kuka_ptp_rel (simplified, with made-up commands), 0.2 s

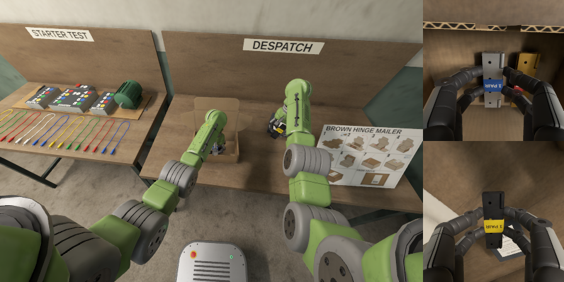R joints 11 34 44 24 39 -121 -16, 661 -316 942, 5 -5 -100, 68 73 0, 25, tips 18 -20 146, 18 22 146, -18 21 146, -18 -20 146. L joints -20 29 28 35 32 -107 -36, 616 8 822, 7 0 -100, 0 100 0, 25, tips 18 20 146, 18 -21 146, -18 -21 146, -18 20 146. Torso joints 722. Base. Camera 111 2 1561, 60 3 -80, 5 -100 0

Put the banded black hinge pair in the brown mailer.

R: GRIP(11.0)
L: PTP_REL {A1 -0.01, A2 -0.01, A3 -0.10, A4 -0.02, A5 -0.09, A6 0.18, A7 -0.08}
L: GRIP(10.9)
